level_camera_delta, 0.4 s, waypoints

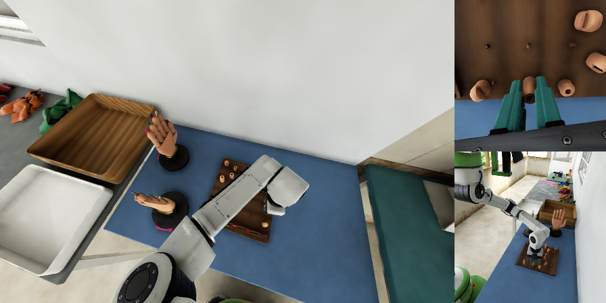R 155 598 121, 0 100 0, 15 0 99, 18. Base. Head 10 59. Camera 1439, 0 86 52, 100 0 0

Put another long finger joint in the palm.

R471435500500500500492 B500500500 E500500
